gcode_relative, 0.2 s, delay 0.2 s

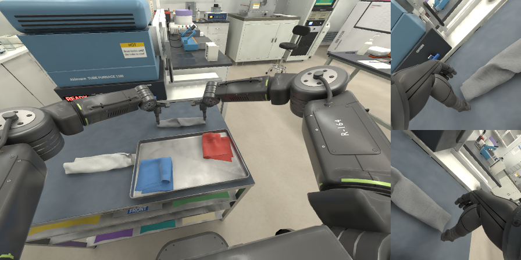R 658 -160 67, 0 0 -100, 100 -6 0, 72, tips 13 -3 105, 18 82 106, 3 82 105, -10 82 102, -23 81 89. L 672 71 68, 0 0 -100, -100 5 0, 72, tips 13 3 104, 18 -82 105, 3 -81 105, -10 -82 102, -23 -83 89. Base. Camera 134 -16 505, 68 -13 -72, -19 -98 0

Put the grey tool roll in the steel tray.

T1 G91 G1 X1.1 Y1.0 Z-15.7 A0.0 B0.0 C0.0 S68.2
T1 M100 (thumb) 0.0 1.2 0.0
T1 M100 (middle) 0.0 -1.1 0.0
T1 M100 (ring) 0.0 -1.0 0.0
T1 M100 (little) 0.5 -1.9 0.4
T2 G91 G1 X1.8 Y-1.2 Z-16.9 A0.0 B0.0 C0.0 S65.1
T2 M100 (thumb) 0.0 -5.2 1.0
T2 M100 (index) 0.1 3.5 1.0
T2 M100 (middle) 0.0 1.1 0.0
T2 M100 (ring) 0.0 1.0 0.0
T2 M100 (little) 0.1 0.5 1.2
